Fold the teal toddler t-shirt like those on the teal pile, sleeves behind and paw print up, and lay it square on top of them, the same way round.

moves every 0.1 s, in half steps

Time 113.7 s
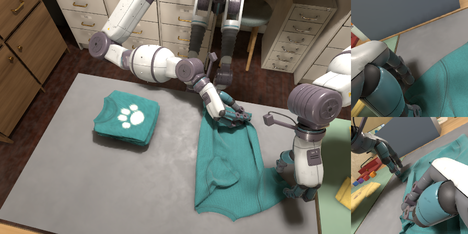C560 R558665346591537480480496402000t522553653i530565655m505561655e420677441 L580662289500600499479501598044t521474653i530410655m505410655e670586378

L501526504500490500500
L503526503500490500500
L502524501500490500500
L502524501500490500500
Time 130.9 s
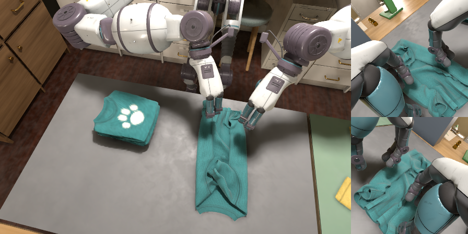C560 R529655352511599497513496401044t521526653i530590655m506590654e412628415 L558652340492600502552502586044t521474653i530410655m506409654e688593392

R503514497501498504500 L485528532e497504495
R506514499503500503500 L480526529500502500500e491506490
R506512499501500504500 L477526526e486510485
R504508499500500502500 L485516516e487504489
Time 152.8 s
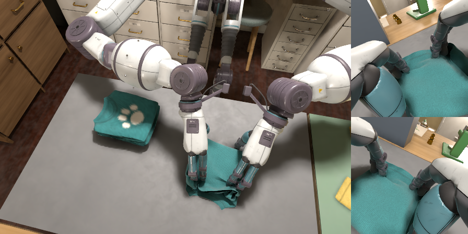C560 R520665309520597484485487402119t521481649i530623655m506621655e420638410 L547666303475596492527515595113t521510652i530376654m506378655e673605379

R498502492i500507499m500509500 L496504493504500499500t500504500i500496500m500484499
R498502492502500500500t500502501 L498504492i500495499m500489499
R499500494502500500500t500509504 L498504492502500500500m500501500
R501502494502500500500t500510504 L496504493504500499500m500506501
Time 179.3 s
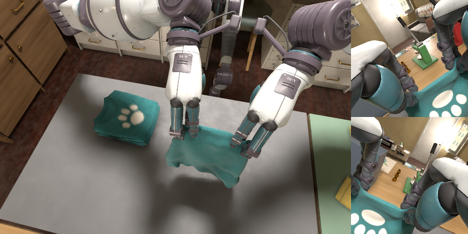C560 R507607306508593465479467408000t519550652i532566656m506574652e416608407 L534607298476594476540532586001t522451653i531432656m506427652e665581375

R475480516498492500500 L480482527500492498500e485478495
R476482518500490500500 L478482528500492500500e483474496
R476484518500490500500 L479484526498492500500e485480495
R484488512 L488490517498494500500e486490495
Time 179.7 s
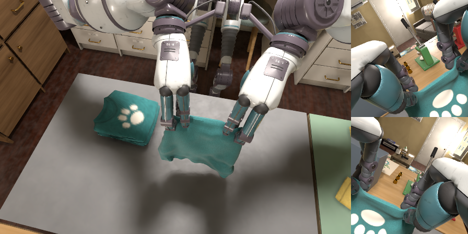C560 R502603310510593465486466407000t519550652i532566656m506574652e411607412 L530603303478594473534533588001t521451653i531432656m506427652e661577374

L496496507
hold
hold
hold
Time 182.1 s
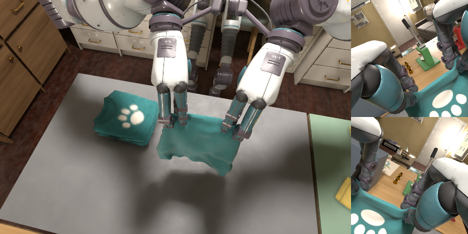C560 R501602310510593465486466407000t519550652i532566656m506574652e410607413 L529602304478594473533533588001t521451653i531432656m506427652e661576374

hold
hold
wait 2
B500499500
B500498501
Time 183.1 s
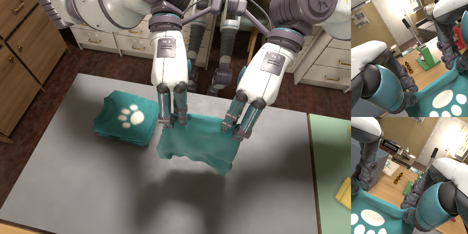C560 R501602310510593465486466407000t519550652i532566656m506574652e409607413 L529602304478594473533533588001t521451653i531432656m506427652e660576375

B499494504
B498493504
B498492505
B498492506
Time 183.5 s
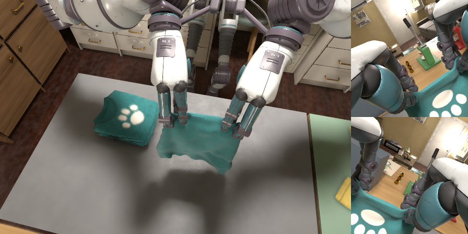C560 R501602311511593465488466407000t519550652i532566656m506574652e408607412 L529602305478594472532533589001t521451653i531432656m506427652e659576378

B498492506
B498491506
B498490506
B498490507
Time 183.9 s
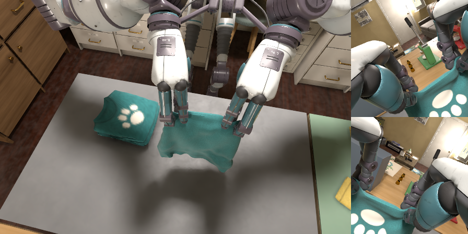C560 R501602311511593465490466406000t519550652i532566656m506574652e406607411 L530602306479594472530533589000t521450653i531432656m506427652e658576381

B498489507
B498489507
B498489507
B498489507
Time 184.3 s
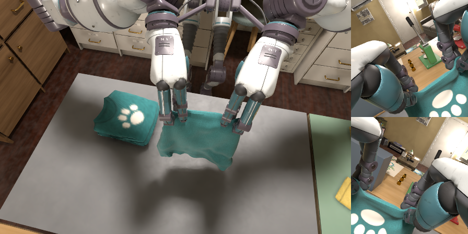C560 R501602312512593466491466406000t519550652i532566656m506574652e404607409 L529602307480594472528533590000t521450653i531432656m506427652e657576385

B498489508
B497490508
B497490507
B498490506
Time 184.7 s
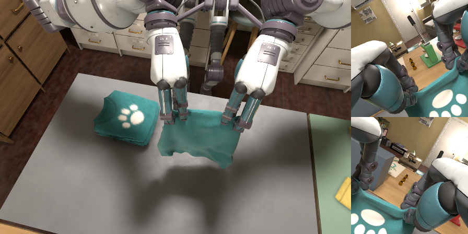C560 R501602313513593466494466406000t519550652i532566656m506574652e402607408 L530602309480594471526533591000t521450653i531432656m506427652e655576389

B498490506
B498491506
B498491506
B499492506
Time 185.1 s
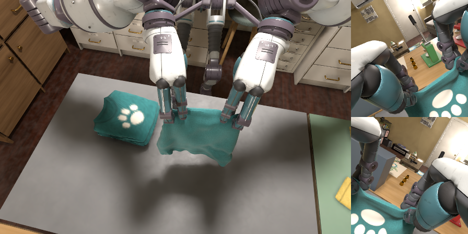C560 R501602314514593466495466406000t519550652i532566656m506574652e400607407 L529602310481594471525533591000t521450653i531432656m506427652e653576393

B499493505
Lt505467485 B499494504
B498494504
B499495504
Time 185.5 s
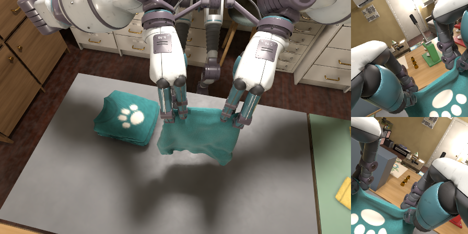C560 R501602314514593466496466406000t519550652i532566656m506574652e399607406 L529602311481594471523533591000t521450653i531432656m506427652e652576395

B499496503
B499497502
hold
hold
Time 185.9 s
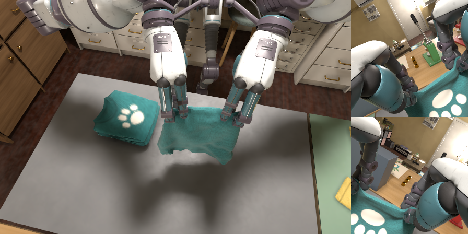C560 R501602314514593466497466406000t519550652i532566656m506574652e398607406 L530602311481594470523533591000t521450653i531432656m506427652e652576396

hold
hold
R500500500 L500500500
hold
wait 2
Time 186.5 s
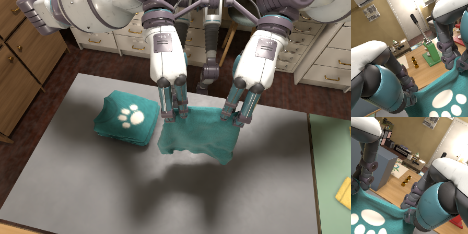C560 R501602314514593466497466406000t518550652i532566656m506574652e398607406 L529602311481594470523533591000t521450653i531432656m506427652e652576396

hold
hold
hold
hold
hold
R500500500 L500500500
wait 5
B502498501
B508493503
B516486506
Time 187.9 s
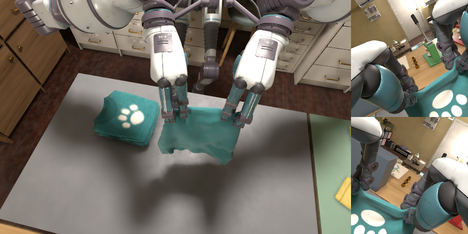C560 R501602313514593466498466406000t518550652i532566656m506574652e398607404 L529602310481594470522534591000t521450653i531432656m506427652e651576396

B523480509
B530474512
B535470514
B539467515
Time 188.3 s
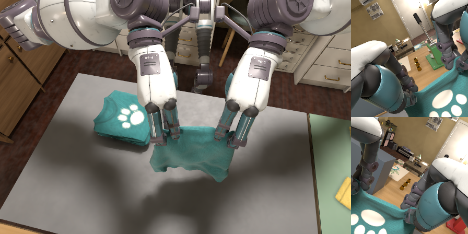C560 R496602301515593467500466406000t518550652i532566656m506574652e390607389 L525602299482594470519534592000t521450653i531432656m506427652e644576389

B540466515
B540466515
B538468515
B534471514
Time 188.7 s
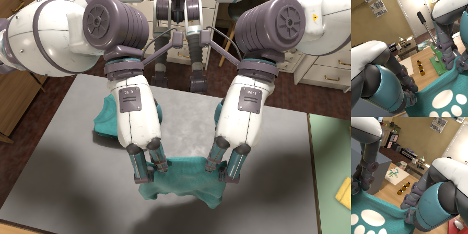C560 R490603282517593468505467406000t518550652i532566656m506574652e381607367 L518603281484594469515533593000t521450653i531432656m506427652e634576378

B529475512
B522480509
B515486506
B508493503
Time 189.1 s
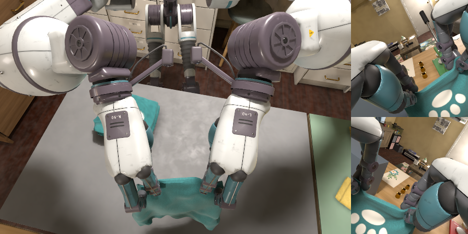C560 R487603273518593468507467406000t518550652i532566656m506574652e376607353 L516603273485594469513533594000t521450653i531432656m506427652e628576372

B502498501
B498498502
B496495504
B496492507
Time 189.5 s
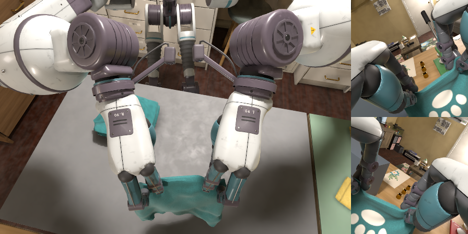C560 R488602274518593468508466406000t518550652i532566656m506574652e375607352 L517602275485594468512533594000t521450653i531432656m506427652e628576373

B496489508
B495487510
B493485512
B491483515
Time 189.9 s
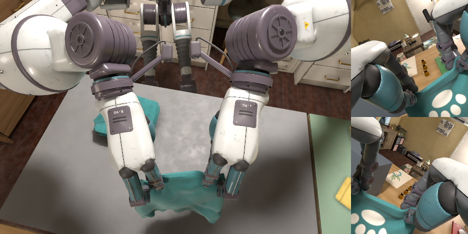C560 R488603275519593469511467406000t518550652i532566656m506574652e374607351 L517603277486594468509533594000t521450653i531432656m506427652e626576379

B490480517
B489478518
B489476519
B488474521
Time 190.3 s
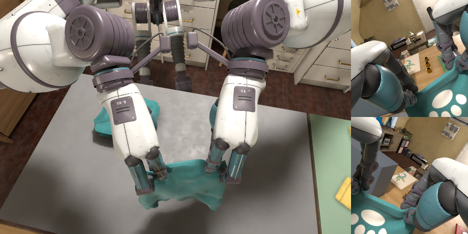C560 R490602280521593470516466407000t518550652i532566656m506574652e371607349 L518602283488594467504533594000t520450653i531432656m506427652e621576390

B487472523
B486470525
B485468526
Rm500496499 B484466527
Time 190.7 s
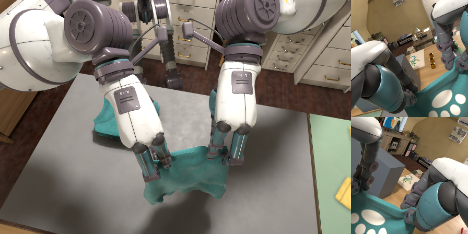C560 R492602286523593472523466409000t518550652i532566656m506574652e368607346 L520602291490594466497533594000t520450653i531432656m506427652e615576405

B483465528
B483464529
Rt507531486 B483463530
B482461532
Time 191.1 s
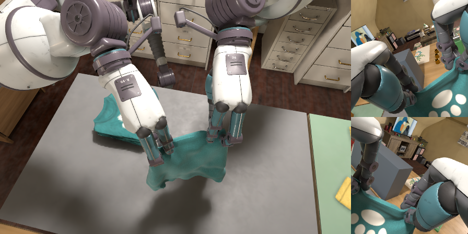C560 R492602293525593474531466411000t518551652i532566656m506573652e364607342 L520602301493594466488534594000t520450653i531433656m506427652e605576422

B482460533
B481460533
B481459533
B481459533
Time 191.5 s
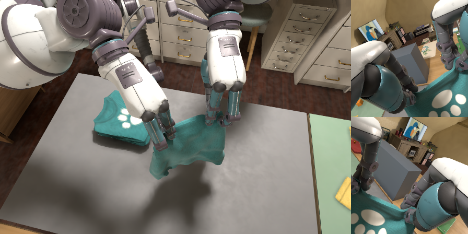C560 R493602301528593476540466415000t518551652i532566656m506573652e361607337 L520602311497594465479534592000t520450653i531433656m506426652e593576440

B481458534
B480458534
B480458534
B481458534
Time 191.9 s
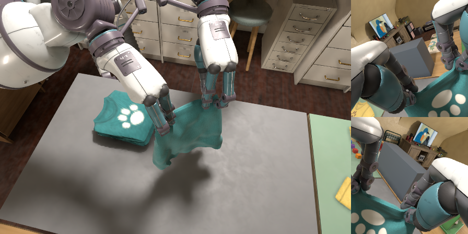C560 R492602310530593479548466419000t518551652i532566656m506573652e357607332 L518602322500594465470534589000t519450653i531433656m506426652e578576457

B481458534
B481459534
B481460533
B481460532
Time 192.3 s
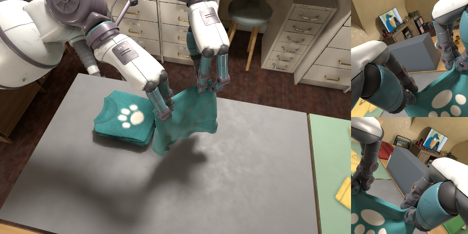C560 R492602317532593482556466424000t518551652i532566656m506573652e355607326 L516602333504594465462534586000t519449653i531433656m506426652e562576473

B482461531
B483462531
B483463530
B483465529
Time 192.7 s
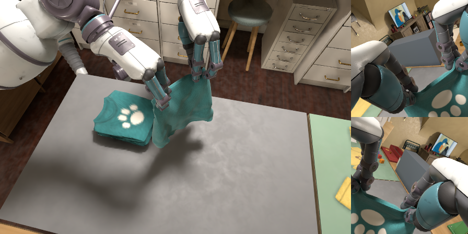C560 R490602324533593485562466429000t518551652i532566656m506573652e353607321 L512603342507594466454533582000t519449652i531433656m506426652e545576486

B484467527
B485468526
B485469525
B486471524
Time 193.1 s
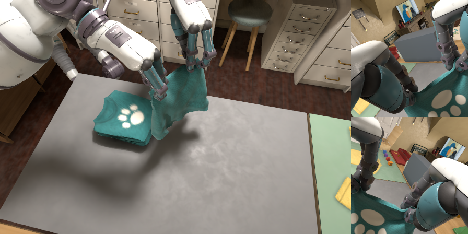C560 R488602330534593488568466434000t518551652i532566656m506573652e352607316 L509602349509594466448533578000t519449652i531433656m506426652e531576496

B487473522
B488475520
B489477518
B491480517
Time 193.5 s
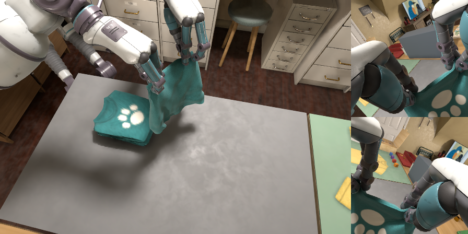C560 R486602335535593490571466438000t518551652i532566656m506573652e351607313 L506602355511594467443534575000t519449652i531433656m506426652e518576503

B492482515
B492484513
B493486511
B494489509
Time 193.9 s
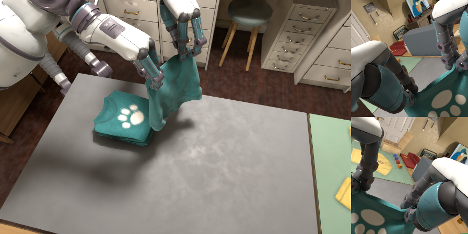C560 R485602337535593491573466441000t518551652i532566656m506573652e350607310 L504602358512594467441533573000t519449652i531433656m506426652e510576507

B496491507
B497494505
B498497503
hold
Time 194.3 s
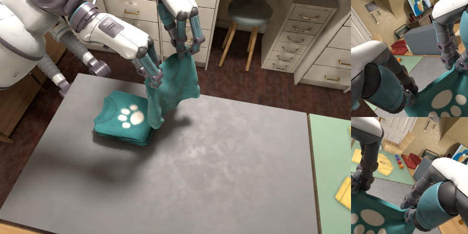C560 R484602338536593492574466442000t518551652i532566656m506573652e350607309 L503602359513594467440533572000t519449652i531433656m506426652e507576508

hold
hold
hold
hold
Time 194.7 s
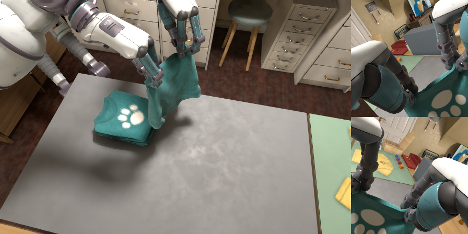C560 R484602338536593492574466442000t518551652i532566656m506573652e350607309 L503602360513594467440533572000t519449652i531433656m506426652e507576509

hold
hold
R500500500 L500500500
hold
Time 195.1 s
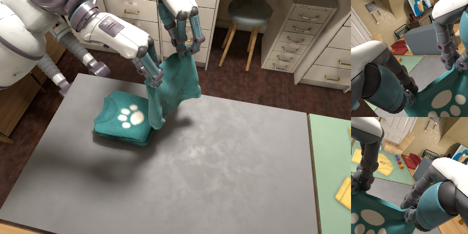C560 R484602339536593492574466442000t518551652i532566656m506573652e350607309 L503602360513594467440533572000t519449652i531433656m506426652e507576508

hold
hold
hold
R481498496500496500500 L480498503502498500500
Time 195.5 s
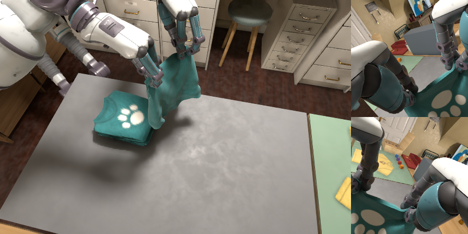C560 R484602339536593492574466442000t518551652i532566656m506573652e350607309 L503603360513594468439533572000t519449652i531433656m506426652e507576508

R463498492502494500500 L460496503502494501500
R453496491502492500500 L447494500502492501500
R451496491502490501500 L447496500502490500500
R453498493500488502500 L449498502502490500500e494476477
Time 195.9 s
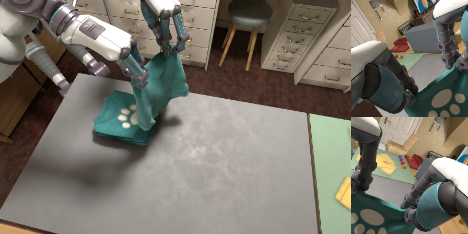C560 R475602337536593495578467447000t518551652i532566656m506573652e341608307 L492602360514594469435532569000t519449652i531433656m506426652e507574504

R455500494500488502500 L447500502502490501500
R453500495502488501500 L447498502502490501500
R453498495503490503500 L445500503502490501500
R451498493501490504500 L445498503502490501500
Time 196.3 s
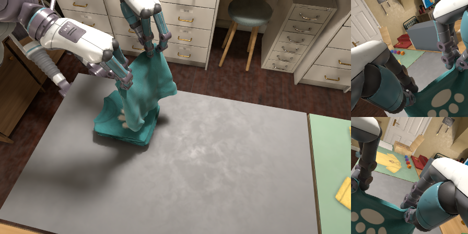C560 R465602336535594498582469452000t518551652i532566656m506573652e330608306 L481602361515594471430531564000t519449652i531433656m506426652e505570498

R452498495500488502500 L443500503502490501500e490474465
R450500496502488501500 L444500505502490501500e487472464
R448500498503488503500 L441500504502490501500e486474458
R448500496503488503500 L439500504503488503500e485474456
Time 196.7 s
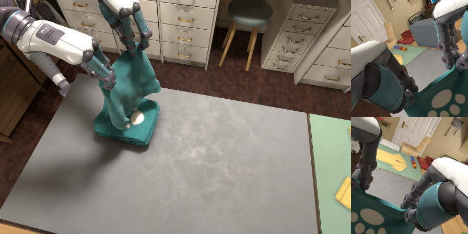C560 R455602336534594502586470459000t518551652i532566656m506573652e318609306 L469602361516595472425530558000t519449652i531433656m506426652e503565491

R446500497503488503500 L435502505505488503500
R442502497502488501500 L433502506504488501500
R442500497500488502500 L433500506502490501500
R442502497501488504500 L434502508503490503500e478474452
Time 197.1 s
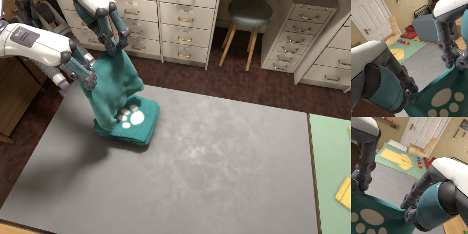C560 R443602336532595505590471466000t518551652i532566656m506573652e305609307 L455602362516595475419528552000t518449652i531433656m506426652e499560480

R445502501501488504500 L436502507503488503500
R447502500503490503500 L438504507502490501500
R449504500503490503500 L442504506502492501500
R453506501501490504500 L448504506503492503500
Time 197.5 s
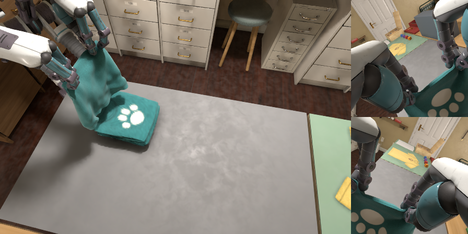C560 R432603337530595508592474472000t518551652i532566656m506573652e293608309 L442603364516596477415526546000t518449652i531433656m506426652e494556469

R457506500501492504500 L452506507503492503500e473482457
R459506502503492503500 L454508507503492503500
R460510503503492505500 L454510507503492503500
R462514503501492506500 L457514508503494503500
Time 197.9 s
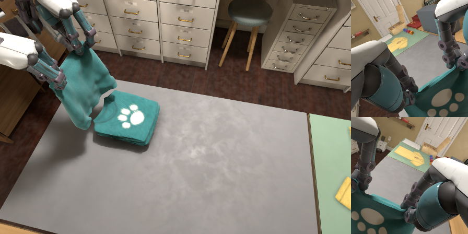C560 R424605338526596511594477477000t518551652i532566656m506573652e284608312 L432605365515596479412523542000t518449652i531433656m506426652e490554461

R466516502501492504500 L461518507503494503500
R469518501501494504500 L466518506503494503500
R473520500501496504500 L472520505503496503500e486496477
R482520500501496504500 L481520505503498503500e489490488
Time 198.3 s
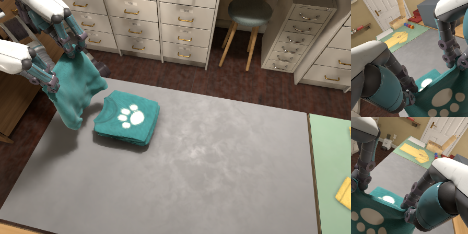C560 R418609338524596512596479480000t518551652i532566656m506573652e277608314 L425609366514597480410520539000t518449652i531433656m506426652e486554454

R488520501501498504500 L489520505e491486496
R492520500501500504500 L493520504501500504500e494488501
R494522499501500504500 L495524503e497490503
R496524499 L497526503503500503500e498498499
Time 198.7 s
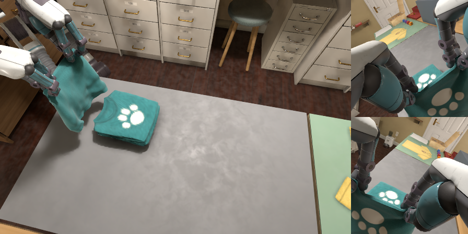C560 R416613339521597513596481481000t518551652i532566656m506573652e274608315 L423614367512597481410518538000t518449652i531433656m506426652e485551453

R496526499500500502500 L498524500e503506497
R498528499501500504500 L500526500501502504500e506514499
R498526499 L500526502
R500516500 L500518502
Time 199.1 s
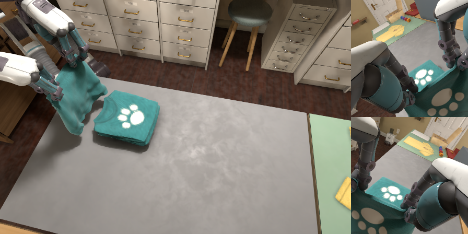C560 R415619339520597514597483480000t518551652i532566656m506573652e273609316 L423619367510598481409516539000t518449652i531433656m506427652e485553452

hold
hold
hold
hold
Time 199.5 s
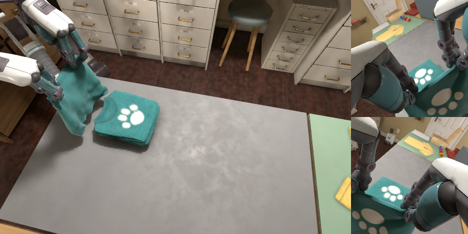C560 R415619339520597514597483480000t518551652i532566656m506573652e273609316 L423619367510598481409516539000t518449652i531433656m506426652e485554452

hold
hold
hold
hold
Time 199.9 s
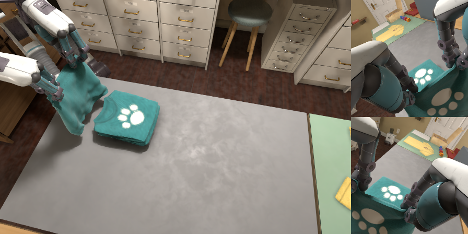C560 R416619339520597514597483480000t518551652i532566656m506573652e273609316 L423619367510598481409516539000t518449652i531433656m506426652e485554452

hold
hold
hold
hold
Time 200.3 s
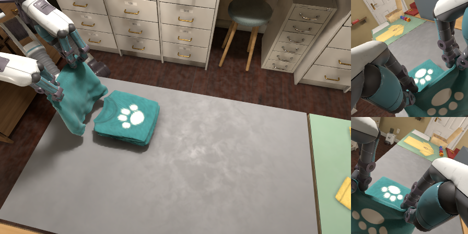C560 R416619339520597514597483480000t518551652i532566656m506573652e273609316 L423619367510598481409516539000t518449652i531433656m506426652e485554452

hold
hold
hold
hold
